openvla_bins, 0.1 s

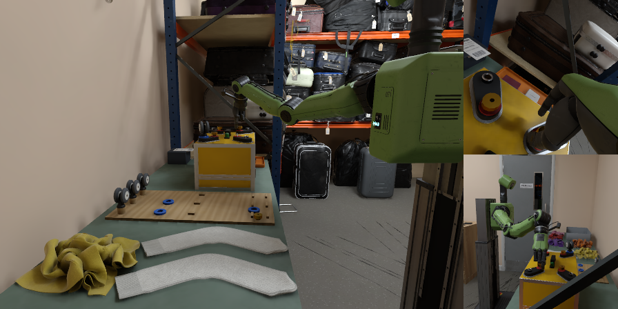R 23 -144 1424, -4 98 21, 2 -21 98, 19, tips 16 22 124, 15 68 125, 7 44 74, -10 40 66. Base. Camera 391, 0 -98 -20

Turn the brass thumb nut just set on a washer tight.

130 130 121 127 132 126 33 128 127 128 128 128 128 128 128 128 128 128 128 128 128 128
